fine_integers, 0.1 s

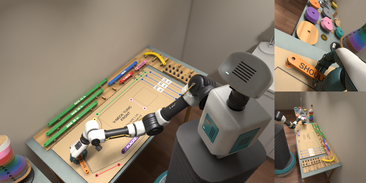R 627 -266 32, 3 1 -100, 97 25 4, 19, tips 15 29 124, 24 64 125, 6 64 125, -10 42 56, -22 42 51. Base. Camera 536 384 1248, -23 -62 -75, -94 35 0
62738,-26556,3214,19156,24676,504,1930,1538,2948,12395,2379,6402,12505,649,6353,12542,-1038,4198,5596,-2192,4189,5072,0,0,0

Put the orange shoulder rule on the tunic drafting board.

62750,-26622,1711,19095,24704,512,479,1595,4271,11961,2293,5788,12343,610,5622,12260,-1012,4186,5644,-2140,4157,5106,-10,-10,-1
